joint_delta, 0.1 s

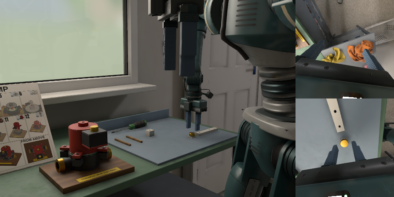R joints 4 101 -82 123 28 -24 33, 105 -445 58, 0 0 -100, -54 84 0, 40. L joints 103 72 -90 127 100 -97 56, 345 282 365, 0 0 -100, 0 100 0, 110. Torso joints 491. Base. Camera 451 739 393, -12 -98 -17, -99 13 0

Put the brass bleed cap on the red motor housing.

R500499498498494502500500 B500500500
